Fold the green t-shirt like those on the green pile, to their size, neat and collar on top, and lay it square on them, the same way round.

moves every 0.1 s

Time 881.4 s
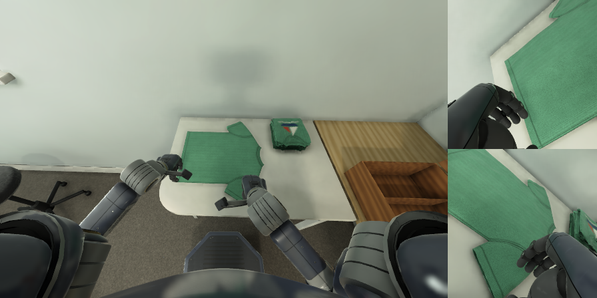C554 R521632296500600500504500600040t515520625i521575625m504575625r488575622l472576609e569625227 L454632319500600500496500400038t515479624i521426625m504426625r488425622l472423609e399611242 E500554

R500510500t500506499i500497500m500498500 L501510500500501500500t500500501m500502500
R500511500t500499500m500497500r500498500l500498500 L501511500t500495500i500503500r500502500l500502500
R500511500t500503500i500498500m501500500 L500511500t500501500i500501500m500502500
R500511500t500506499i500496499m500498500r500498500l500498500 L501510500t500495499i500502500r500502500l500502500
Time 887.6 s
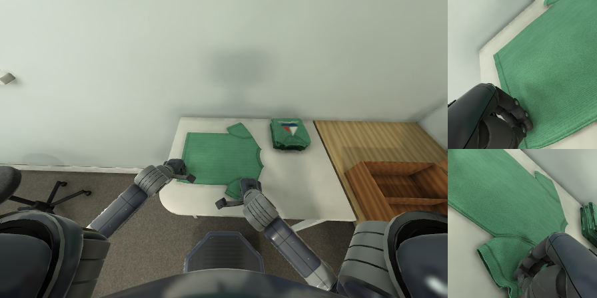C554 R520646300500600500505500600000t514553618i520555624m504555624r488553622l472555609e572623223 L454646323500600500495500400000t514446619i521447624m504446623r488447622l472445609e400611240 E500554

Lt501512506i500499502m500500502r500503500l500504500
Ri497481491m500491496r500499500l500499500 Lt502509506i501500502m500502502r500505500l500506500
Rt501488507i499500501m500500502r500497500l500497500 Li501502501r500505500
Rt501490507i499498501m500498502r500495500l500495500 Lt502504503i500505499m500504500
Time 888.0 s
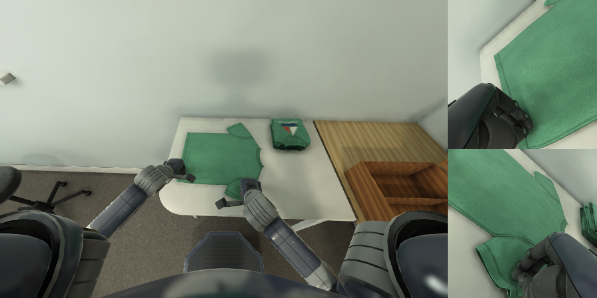C554 R520646300500600500505500600000t514552619i521554625m504555624r488551622l472553609e572623223 L454646323500600500495500400000t513449622i522446626m504447626r487452622l472451610e400611240 E500554

Rt501492505i500497500m500497501 Li499506499m500506500
Rt502497503i500494499m500495500 Li499507499
Ri500492498m500494499 Li499507498
Rm501493499 Lt503489495i498512495m501506497
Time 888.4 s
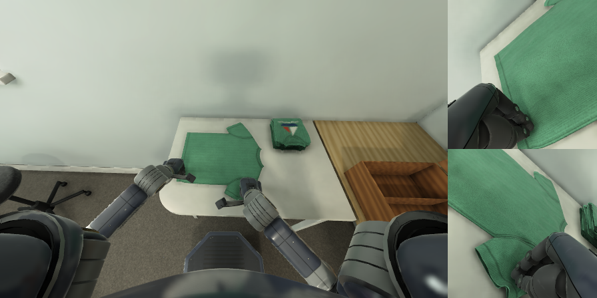C554 R520646301500600500505500600000t514550623i522554626m503553626r488547622l472549609e572623223 L454646323500600501495501400000t513451623i522447626m503450626r487453622l472452610e399611240 E500554

Rt503507496i498489496m501494497 Lt505472486i497519491m501510494
Rt504526487i496480491m501489494 Lt508462476i496525487m502513492
Rt507539476i495472486m501485492 L500502499t508463477
Li497522488m503512493
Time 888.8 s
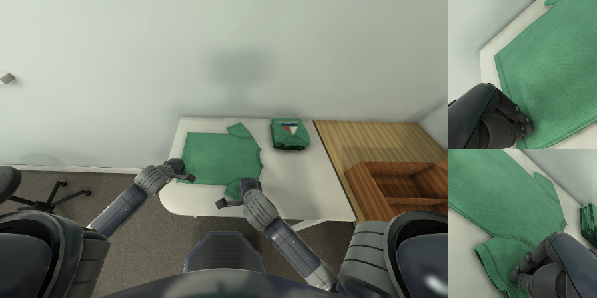C554 R520646301500600500505500600000t514553622i523550625m503550626r488547622l472549609e572623223 L454646323500600500495500400000t513445621i522451625m502452625r487453622l472452610e400611240 E500554

Rt507535478 Lt507468479
hold
Rm501485492
Lt506470480
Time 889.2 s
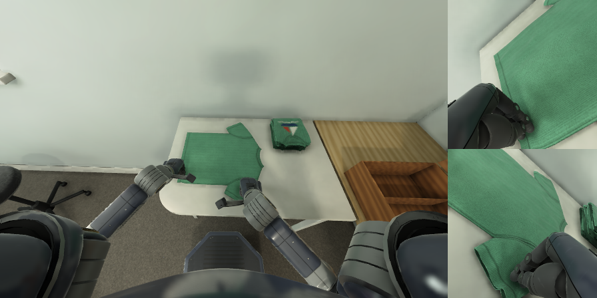C554 R520646301500600500505500600000t514554622i523550626m504550626r488547622l472549609e572623223 L454646323500600500495500400000t514444621i522450625m505451625r487453622l472452610e400611240 E500554

hold
Rt507534478
hold
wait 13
R501497499 L500498499
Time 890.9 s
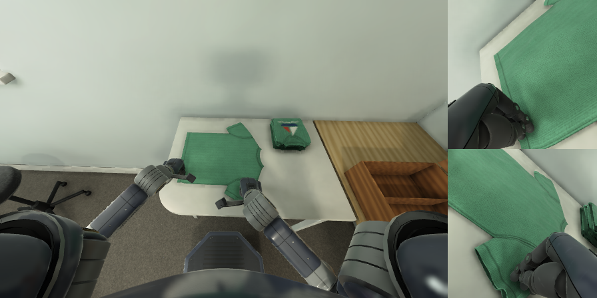C554 R520646301500600500505500600000t514556621i522550626m503547625r488547622l472549609e572623223 L454646323500600500495500400000t514444621i522450625m505451625r487453622l472452610e400611240 E500554

R501494499 L500495499
L501495500
R500498499
hold
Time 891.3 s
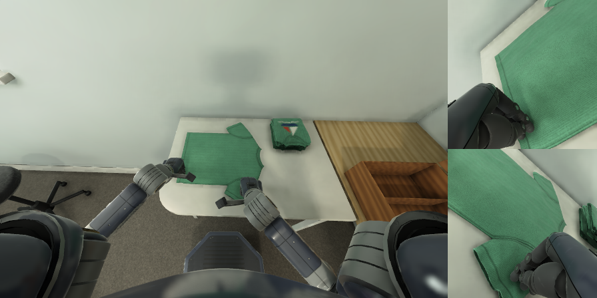C554 R520645300500600500505500600000t514556621i522550626m503547625r488547622l472549609e572623223 L454645323500600500495500400000t514444621i522450625m505451625r487453622l472452610e400611240 E500554

hold
R500501499t501488504i500501499m500503500r500504500l500503500 L500500499t506471481i496522489m500511494l500499500
R501502499t501482505i500506500m500509501r500508500l499506500 L500501499t503486490i499511495m499502497r499493501l499495500
Rt500474504i501514500m500517501r499520502l499518501 L500501499t499514500i500493501m499492500r499483501l498483501
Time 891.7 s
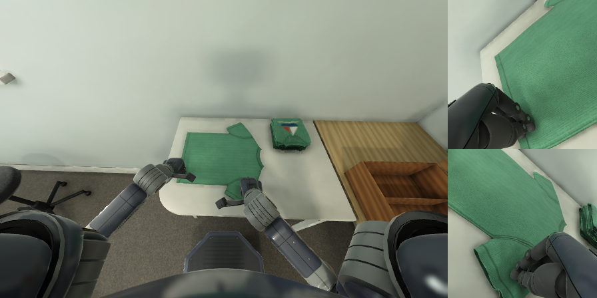C554 R521645300500600500505500600000t514554622i523554625m503551625r488552622l472553609e572623223 L454645323500600500495500400000t516444620i525450625m505450625r487450622l472449609e400611240 E500554

Rt500472503i500519500m500519500r500521500l500521500 Lt497533502i501481502m498479502r500481501l499476500
R500500499i500518500m500514501 Lt498532503i500480503m498481503r500482499l501482500
Rt500484500i499510500m501510500r500508499 Lt498531504m499486502r501489499
Rl501504500 Li499493500m499493500l501496499
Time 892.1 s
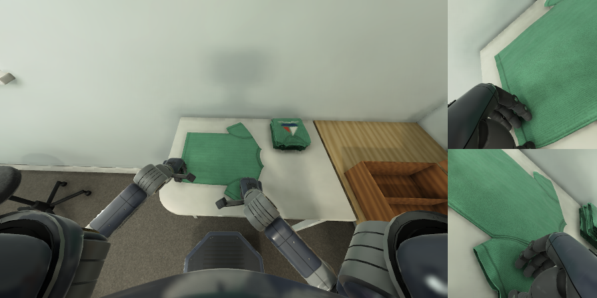C554 R520645300500600500505500600028t514527625i523572625m503568626r488571622l472572609e572623223 L454645323500600500495500400027t513474623i525431628m503432627r487430622l472428610e400611240 E500554

Ri499500500 Lt500504500i498497499m500496499
Lt501501501
Rt501500500 Li498499499
Ri499499500m500500499 Lm501500500
Li499500499
hold
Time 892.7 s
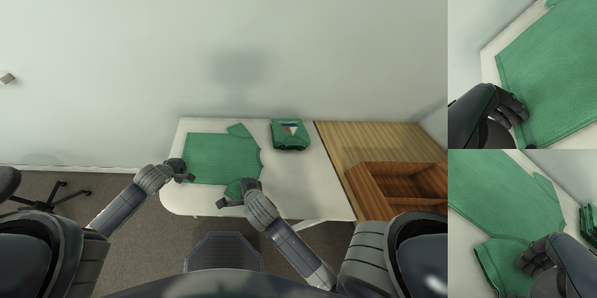C554 R520645300500600500505500600034t515522625i521571625m504572625r487572622l473574609e572623223 L454645323500600500495500400035t514478623i522429626m504428626r488428622l472426609e400611240 E500554

R500497498 L500497497t501499501i499500499m500500499
R500493496 L500494495
R501494495502500500500 L499495495502500500500
R501498494504500500500 L500498495504500500500e491492493
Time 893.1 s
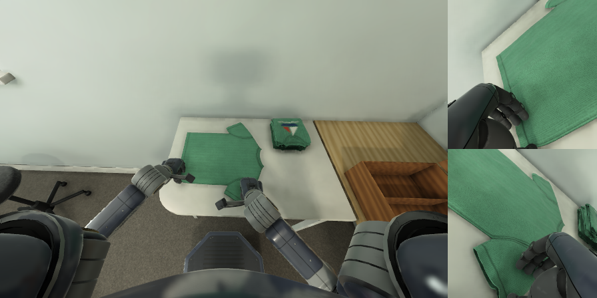C554 R520643299500600501505499600034t515522625i521571625m504572625r487572622l473574609e573623223 L454644321500600501495501400034t515478624i521429625m504429625r488428622l472426609e399610239 E500554

R501500493504500500500 L501499494506500500500e488489493
R500500494504500500500 L500500494506500500500e488489492
R500501496503500500500 L500501496e491491496
R500503498 L501502498501500500500e493492502
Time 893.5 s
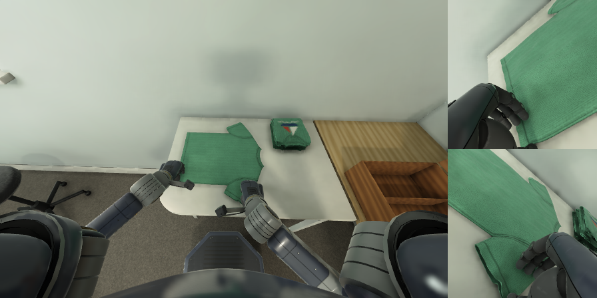C554 R521643297500600506505494600034t515522625i521571625m504572625r487572622l473574609e577620221 L454643320500600508495508400034t515477624i521429625m504428625r488428622l472426609e394606237 E500554

R500504499 L501504499e493493505
R501504500 L501504499e494495505
R501504500 L500503500e496497503
R500503499 L500503500
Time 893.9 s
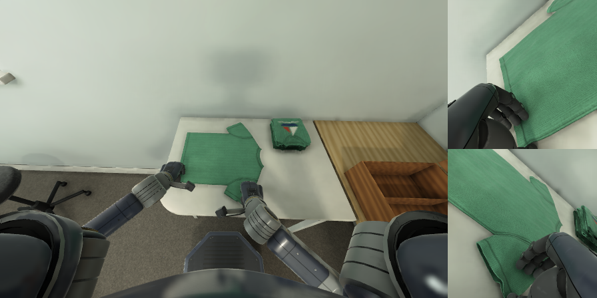C554 R521645297500600507505493600034t515522625i521571625m504572625r487572622l473574609e578620220 L454646320500600509495509400034t515477624i521429625m504428625r488428622l472426609e392604238 E500554

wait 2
R501500499
Lt501501500
hold
R500500500 L500501499
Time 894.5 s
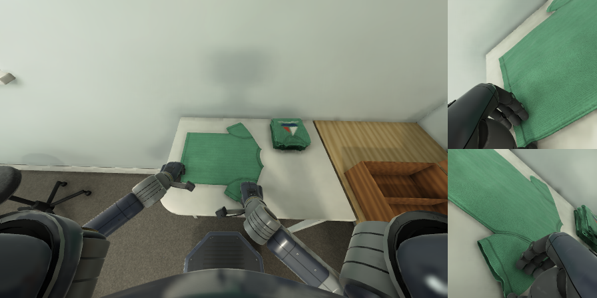C554 R521646297500600507505493600034t515522625i521571625m504572625r487572622l473574609e578620220 L454646320500600509495509400033t515477624i521429625m504428625r488428622l472426609e392604239 E500554

R500501500 L500502499e495495504
hold
Lt501502501
Rt501500499
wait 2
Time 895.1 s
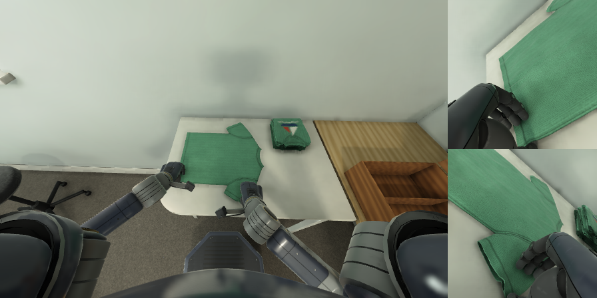C554 R520646297500600506505494600034t515522624i521571625m504572625r487572622l473574609e578620220 L454646320500600509495509400033t515477624i521429625m504428625r488428622l472426609e390602240 E500554

R501501500 L500503500499500500500t501503500
R500501500499500500500t500502500i500499500m500498500r500498500l500498500 L501503500497500500500t501501500i500502500m500502500r500502500l500502500
R500501500t500506499i500496499r500494500l500494500 L501503500497500500500t501496500m500501500
Rt501517497i499491498m500496499 Lt501490498i500505499m500502499r500505500l500506500
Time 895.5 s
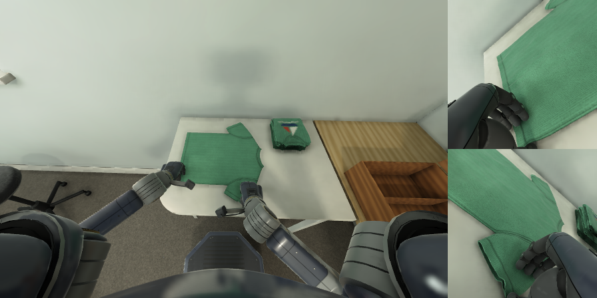C554 R520646297500600505505495600032t515523624i521570625m504571625r487570622l473572609e577620220 L454646320501600505495505400031t514476624i521430625m504430625r488429622l472427609e390603242 E500554

R501501501t503529491i499484496m500492498r500495500 L500502501501500500500t502480495i500509498m501504499r500505500
R501500501501500500500t504533487i499482495m500490497r500497500l500497500 Lt503475492i500512496m501506498l501504500
R500500501i500486495m501490497r500496500l500496500 L501501501t502477491i500513496m500507498r500503500l501503500
R500500500501500500500t501511496i500490497m500494499r500495500l500495500 L501500500501500500500t502483493i500511497m500507499r500503500l500503500
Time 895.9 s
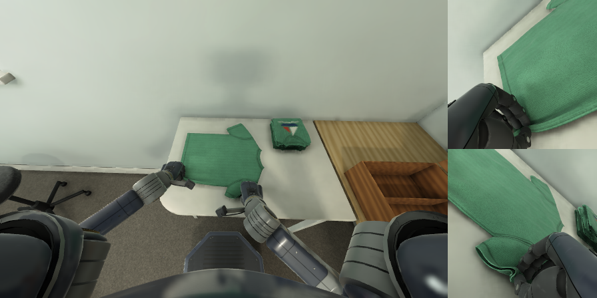C554 R521647298500600506505494600000t517547618i520560623m504561622r487564622l473566610e577620220 L454647320501600506495506400001t517454618i521440622m504435623r488434622l473432609e391603241 E500554

R500500500t501506498i500490497r500495500l500495500 L500499500r500503500l500503500
R500500500501500500500t500503500i500491498m500499501r500495500l500495500 L500499501501500500500i499510497m500505499r500503500l500503500
R501500501t500501501m500499501r500496500l500496500 Lt501490496i499511497m500504499r500504500l500504500
R501500501501500500500t500501501i499492499l500497500 L500500501501500500500t501491497r500504500l500504500
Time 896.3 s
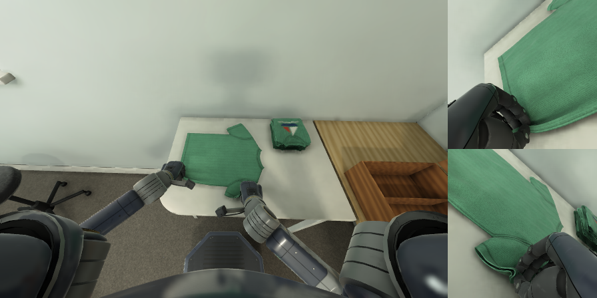C554 R521647299500600507505493600000t517546619i521559624m504559623r487558622l472560610e577620220 L454647321501600507495507400000t517452618i521440624m504440623r488438622l472436609e391603241 E500554

Rt500501500m500498500r500497500l500497500 L500500501502500500500m500503500
R500500500501500500500t500499501i499494499 Lt501493497i500510497r500503500l500503500
Rt500497502i500496499m500499501r500497500l500498500 Lt500496499i500509498
Rt500496502i500497499m500500501l500498500 Lt500499500i500507498m500502500r500502500l500502500
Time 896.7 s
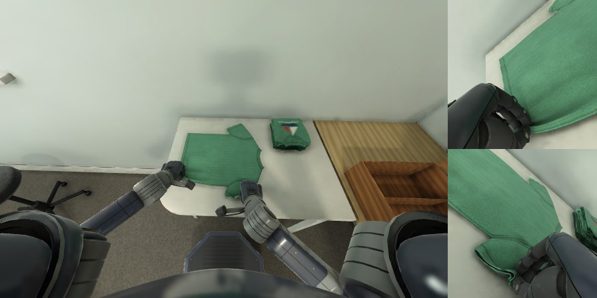C554 R521646299500600509505491600000t516542622i521557625m504557624r487555622l472557610e578620220 L454647322501600509495509401000t517453620i521441624m504441623r488442622l472441609e391603241 E500554

Rt500496502i500498500 Lt499501501i499505499m500501500r500502500
Rt500497501r500498500l500498500 Lt499504502i499503500m500500501l500502500
Rt500497501 Lt499505502i500501500m500499501
Lt500505502r500501500
Rt499497501 Lt500504502r500501500l500501500
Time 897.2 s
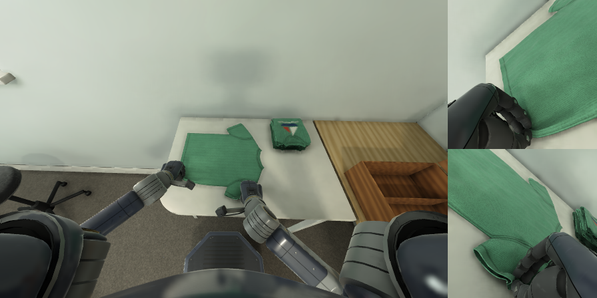C554 R521646299500600509505491600002t516539623i520556625m504557624r487552622l472555610e578620220 L454647322501600509495509401001t516458622i521443624m504441624r488444622l472443609e391603241 E500554

Lt500504502i500499501
Ri501500500 Lt499503501
Rl500499500 Lt499503501r500501500
Ll500501500
Rt500497501
Ri500501500 Lt500503501
Rm500500501
Rr500501500l500501500 Ll500499500
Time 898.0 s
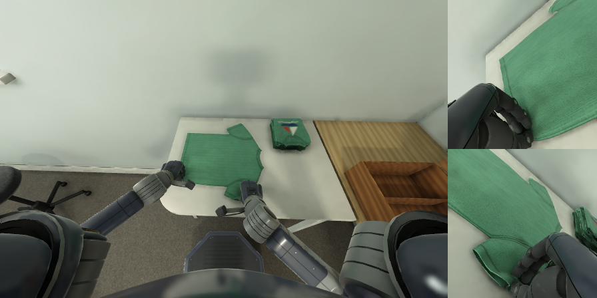C554 R521646299500600509505491600004t515538623i521556625m504557625r487552622l472554610e578620220 L454646322501600509495509401004t516461623i521443625m504441625r488446622l472444609e391603241 E500554

Rt500499501r500505500l500505500 Li500501500m500500501r500497500l500497500
Rt500502500i499498500r500500499l500501500 Lt500499500r500501500l501500500
Rt501508498i499495499m500498499r500498500l500499500 Lt500493498i500505499m500502500r500501500
Rt501512496i499493498m500496499 Lt501487495i500508497m500503498l500502500
